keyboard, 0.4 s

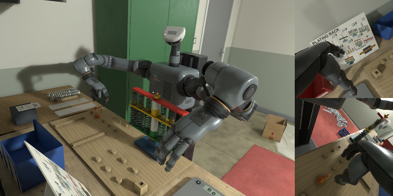R -248 446 1025, 0 100 -1, 91 -1 -42, 58, tips 17 10 123, 27 83 125, 6 84 124, -13 40 67. L 98 313 425, -16 97 21, 80 0 60, 96, tips 17 13 122, 29 -106 123, 6 -107 125, -18 -107 121. Camera 1486, 2 38 93, 100 -6 0

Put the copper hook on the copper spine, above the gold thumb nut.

R> a20 f42 w28 q1
